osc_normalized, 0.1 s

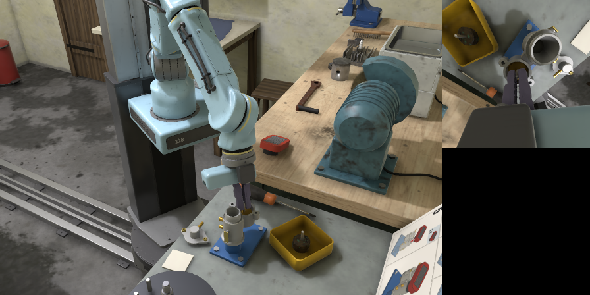R 649 -115 93, 31 -6 -95, -20 -98 0, 4. Base. Camera 1163 -471 652, -72 42 -56, 52 85 -2

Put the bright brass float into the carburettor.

[-0.001, 0.000, 0.003, 0.000, 0.000, 0.000, 0.47, 0.000, 0.000, 0.000]
